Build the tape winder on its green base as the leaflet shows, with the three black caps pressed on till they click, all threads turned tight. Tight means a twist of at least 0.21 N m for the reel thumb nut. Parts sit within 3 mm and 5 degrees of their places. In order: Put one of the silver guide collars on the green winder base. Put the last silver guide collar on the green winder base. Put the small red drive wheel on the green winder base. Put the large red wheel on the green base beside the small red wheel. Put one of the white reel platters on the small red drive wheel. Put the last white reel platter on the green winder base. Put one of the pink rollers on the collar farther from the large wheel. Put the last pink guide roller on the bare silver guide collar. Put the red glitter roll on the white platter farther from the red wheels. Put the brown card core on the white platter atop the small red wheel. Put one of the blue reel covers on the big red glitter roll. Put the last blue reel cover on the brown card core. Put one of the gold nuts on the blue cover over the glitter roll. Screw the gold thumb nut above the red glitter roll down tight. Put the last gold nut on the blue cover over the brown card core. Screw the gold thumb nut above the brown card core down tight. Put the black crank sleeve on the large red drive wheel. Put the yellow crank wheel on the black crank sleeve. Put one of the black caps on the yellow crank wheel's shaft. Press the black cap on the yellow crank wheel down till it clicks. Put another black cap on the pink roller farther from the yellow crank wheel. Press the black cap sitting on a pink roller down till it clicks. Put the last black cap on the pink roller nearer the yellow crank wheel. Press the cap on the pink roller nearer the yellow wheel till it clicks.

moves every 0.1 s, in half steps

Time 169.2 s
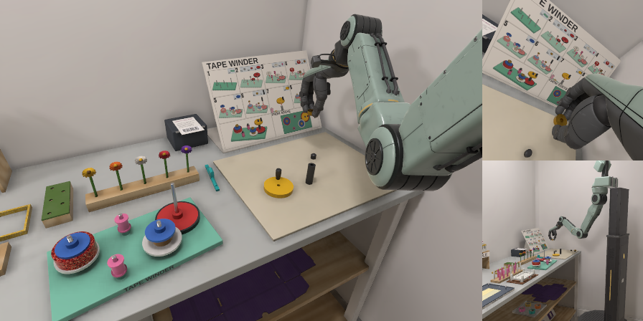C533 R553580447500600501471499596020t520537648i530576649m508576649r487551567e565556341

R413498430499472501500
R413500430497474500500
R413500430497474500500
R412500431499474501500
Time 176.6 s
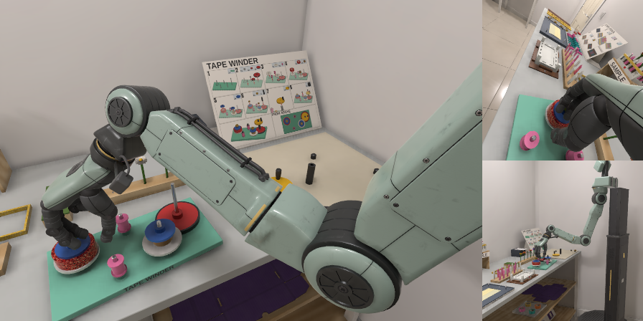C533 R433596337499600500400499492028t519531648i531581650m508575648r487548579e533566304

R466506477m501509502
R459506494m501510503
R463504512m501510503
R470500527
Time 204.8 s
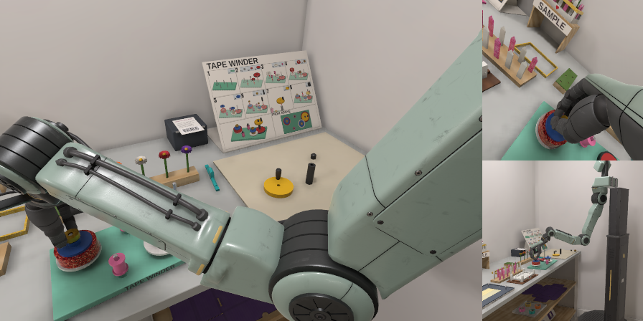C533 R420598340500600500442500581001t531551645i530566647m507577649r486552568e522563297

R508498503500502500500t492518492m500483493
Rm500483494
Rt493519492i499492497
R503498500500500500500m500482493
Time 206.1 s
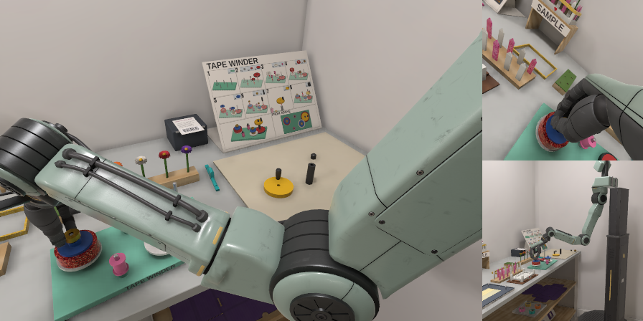C533 R419598340498600501443498582000t529550646i529564648m507575650r486552568e522563297

Rt494520490i499493497
hold
Rt494517491
Rt494515492i498492497
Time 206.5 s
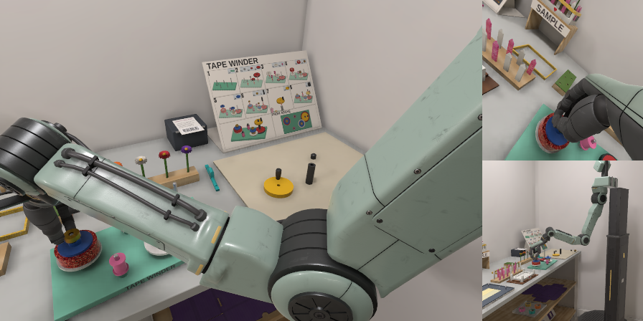C533 R419598341498600501443498582000t529554644i530567648m507572650r486552568e522563297

hold
Rt495510494i499494498m500488494r500499501
R506500497t492495499i501504500m501497497r501498505
Rt491479504i502515503m501507500r500500507
Rt491473505i502518503m501511501r500498509
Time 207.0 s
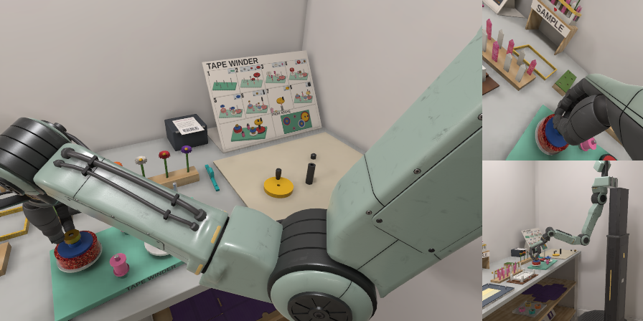C533 R419597341498600501443498582002t528551642i530573649m508573649r486550572e522563297

Rt490473506i501512502m500511502r500498508
Rt491479504i500504500m500505501
Rt498496501i500500499m500501500
Rt501503500i500499500
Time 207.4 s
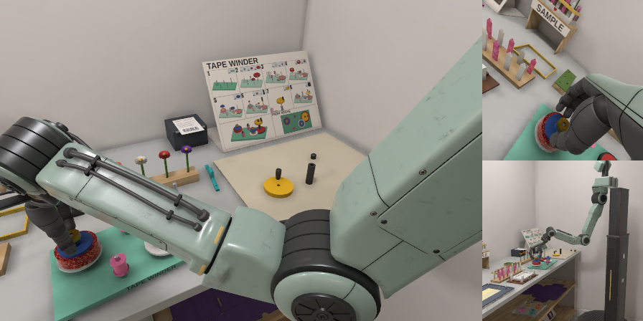C533 R420597340498600501443498582041t517523649i531584651m508582650r486548580e522563297

Rt502506499i500499499
Rt501504500i500499500
Ri500499500
Rt501502500i500499500
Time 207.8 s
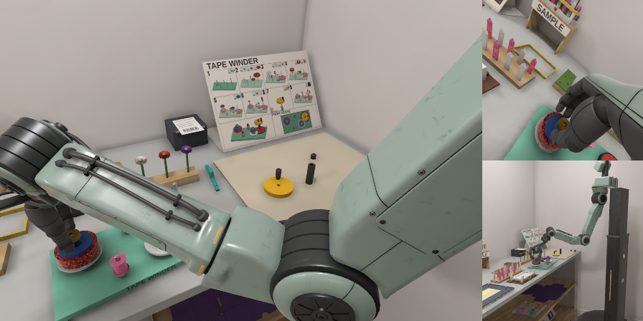C533 R420597340498600501443498582035t519529649i531583650m508582650r486548580e522563297

hold
R503492500499500499500
R510478502499500496500i500499500
R511470503
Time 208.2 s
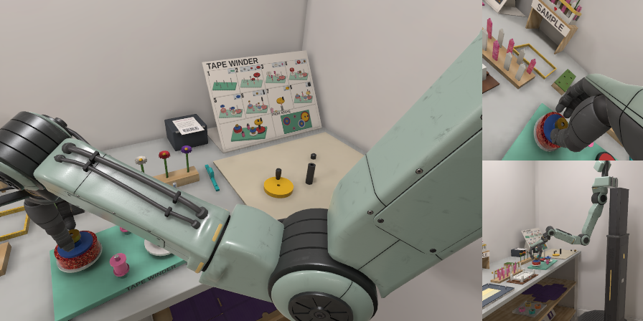C533 R421595340500600500443500582033t520530648i531582650m508582650r486548580e522563297

R505470503
R500478500
R499488499
R500498500
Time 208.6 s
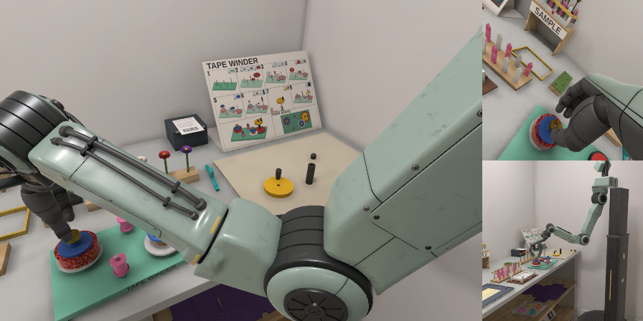C533 R421591341500600500443500582033t520530648i531581650m508582650r486548580e521562298

hold
hold
R504512502
R507524502
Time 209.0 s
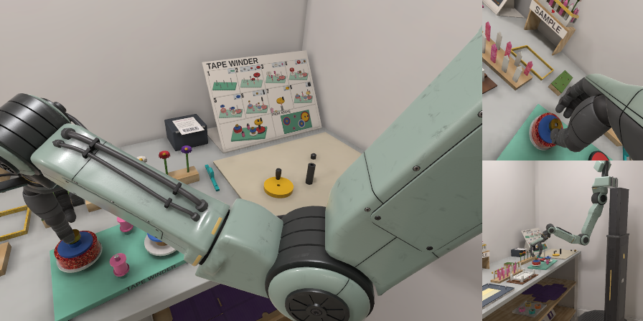C533 R422593341500600500443500582032t520530648i531581650m508582650r486548580e521562298

R506530500
R503526500
R500516500
hold
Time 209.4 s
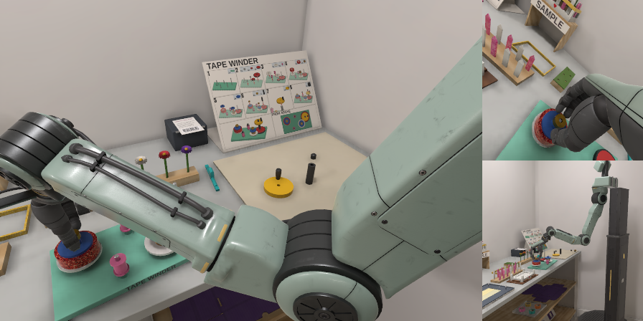C533 R422597341500600500443500582032t520530648i531581650m508582650r486548580e523563297

hold
hold
R500500500499488501500
R500500500499476501500
R503502500500470500500
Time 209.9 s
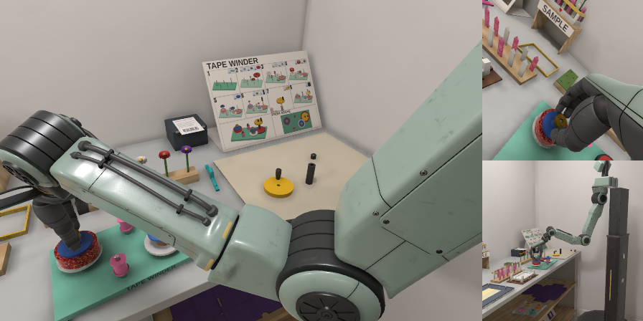C533 R422597341500600500438500578032t520530648i531581650m508582650r486548580e525564298

R501500501500468500500
R501500501500468500500
R500502500500468500500
R500502500500468500500
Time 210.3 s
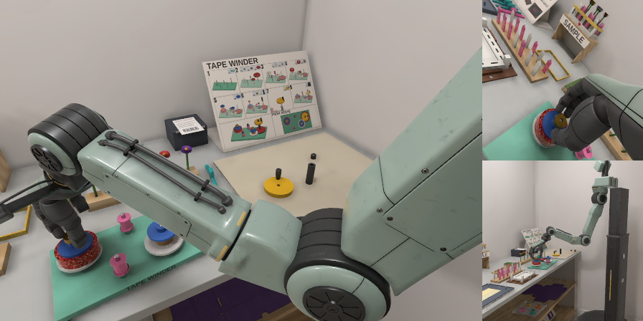C533 R422598341500600500419500558032t520530648i531581650m508582650r486548580e527564299

R500500500499468501500
R501500501499468501500
R501502501500468500500
R501502501500470500500
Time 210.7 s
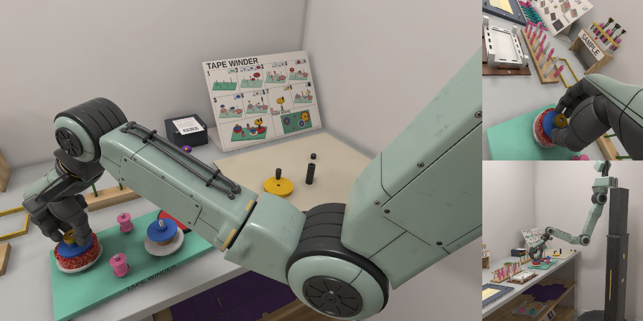C533 R422598341500600500408500539032t520530648i531581650m508582650r486548580e528564302

R500500500499472501500
R500500500499484501500
hold
R500500500500500500500
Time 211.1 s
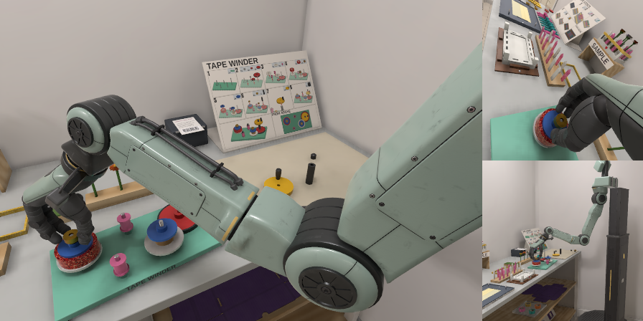C533 R422598341500600500403500524032t520530648i531581650m508582650r486548580e528564303

Ri500497500m500498500
Rt500504501i500494500m500494500
Ri500494500
Rt500505500i500494500m500494500
Rt500506500i500494500m500494500
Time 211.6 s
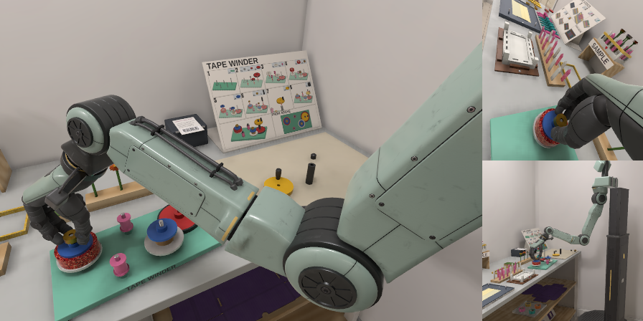C533 R422598341500600500403500524023t520534649i531575651m508576650r486548580e528564303

Rt500506499i500498499m500499499
R503500500i499495498m500496498r500500499
Rt501517495i498490497m500491496r500500497
Rt503527490i497484495m499485494r500500496
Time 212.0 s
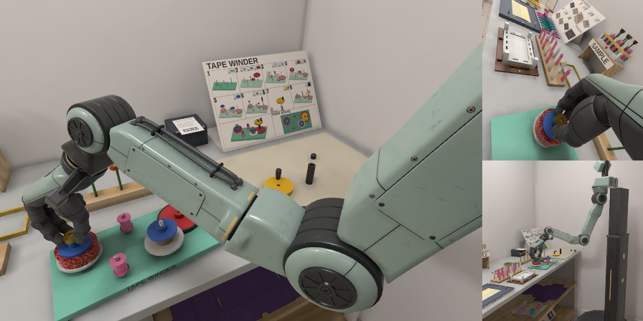C533 R422598341500600500403500524017t520537649i531573650m508575650r486549578e528564303

Rt503530488i497482494m499484493r500500496
R501498499500502500500t503530488m499483493r500500497
R500498500500514500500r500500497
R500498500500526500500i496482494r500501497
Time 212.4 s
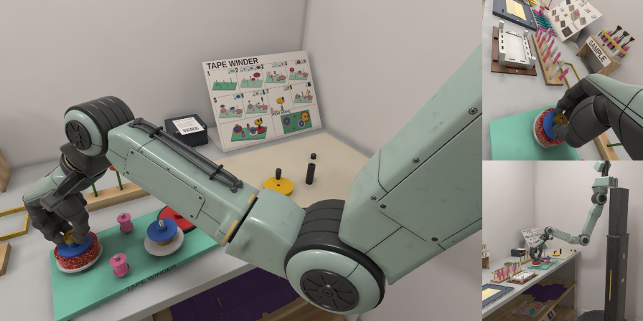C533 R422598341500600500404500528016t519538648i532572650m508574650r486549574e528564303

R501498499500530500500i496483494m499484493r500501497
R501500499501530499500r500501497
R501500501501532499500
R501498501500532500500t509530489r500501497
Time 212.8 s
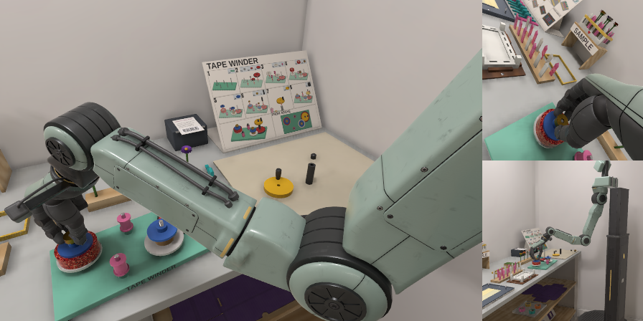C533 R422598341499600500415500552015t514538648i532571650m508574650r486550570e528565300

R503498503500532500500
R503500503500534500500
R503500503500534497500t514530489m499482492r500501499
R503498503500534497500
